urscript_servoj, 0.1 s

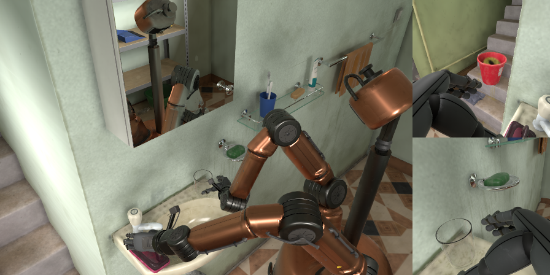R joints -33 35 -20 128 99 -75 44, 432 -263 1030, 70 -47 -54, -56 -83 1, 81, tips 13 -11 103, 18 89 104, 3 90 106, -10 90 102. L joints -21 32 -23 94 77 20 -39, 628 60 1119, 18 -72 -67, -97 -24 -1, 81, tips 12 10 103, 17 -88 105, 3 -89 105, -11 -90 102. Torso joints 121. Camera 406 767 1980, 4 -82 -57, -100 -4 0
servoj([-0.5727, 0.6120, -0.3551, 2.2319, 1.7250, -1.3021, 0.7615]) # right
rq_move(0) # right
set_thumb([0.013, -0.011, 0.103]) # right
set_index([0.018, 0.089, 0.104]) # right
set_middle([0.003, 0.090, 0.106]) # right
set_ring([-0.010, 0.090, 0.102]) # right
servoj([-0.3688, 0.5649, -0.3973, 1.6386, 1.3525, 0.3508, -0.6802]) # left
rq_move(0) # left
set_thumb([0.012, 0.010, 0.103]) # left
set_index([0.017, -0.088, 0.105]) # left
set_middle([0.003, -0.089, 0.105]) # left
set_ring([-0.011, -0.090, 0.102]) # left
set_torso([0.121])

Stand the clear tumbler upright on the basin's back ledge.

servoj([-0.5977, 0.6284, -0.3258, 2.1540, 1.8356, -1.3580, 0.7034]) # right
set_thumb([0.013, -0.012, 0.103]) # right
set_index([0.018, 0.090, 0.104]) # right
set_thumb([0.012, 0.011, 0.103]) # left
set_index([0.017, -0.089, 0.104]) # left
